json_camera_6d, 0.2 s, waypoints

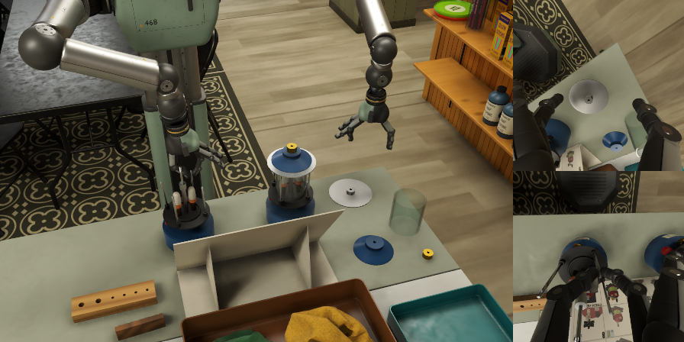R -189 2 1496, 13 75 65, 94 -30 16, 2, tips 0 -10 145, 23 97 135, 0 10 147, -23 91 137. L 362 -96 1674, 2 78 62, 92 23 -32, 106, tips 0 63 145, 23 -102 129, 0 -61 147, -23 -101 131. Base. Camera 1146, -2 -78 -63
{"right": {"position": [-0.189, 0.002, 1.496], "rotation": [-0.312, -0.594, 0.741, 0.942, -0.297, 0.158], "gripper": 0.002, "thumb": [0.000, -0.010, 0.145], "index": [0.023, 0.097, 0.135], "middle": [0.000, 0.010, 0.147], "ring": [-0.023, 0.091, 0.137]}, "left": {"position": [0.362, -0.096, 1.674], "rotation": [0.389, -0.580, 0.716, 0.921, 0.225, -0.317], "gripper": 0.106, "thumb": [0.000, 0.063, 0.145], "index": [0.023, -0.102, 0.129], "middle": [0.000, -0.061, 0.147], "ring": [-0.023, -0.101, 0.131]}, "base": [0.000, 0.000, 0.000]}

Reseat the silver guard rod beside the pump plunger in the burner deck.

{"right": {"position": [-0.189, 0.002, 1.496], "rotation": [-0.312, -0.594, 0.742, 0.942, -0.297, 0.158], "gripper": 0.001, "thumb": [0.000, -0.005, 0.144], "index": [0.023, 0.097, 0.134], "middle": [0.000, 0.002, 0.144], "ring": [-0.023, 0.092, 0.137]}, "left": {"position": [0.362, -0.096, 1.674], "rotation": [0.388, -0.581, 0.716, 0.921, 0.225, -0.317], "gripper": 0.106, "thumb": [0.000, 0.062, 0.145], "index": [0.023, -0.102, 0.129], "middle": [0.000, -0.061, 0.147], "ring": [-0.023, -0.103, 0.128]}, "base": [0.000, 0.000, 0.000]}
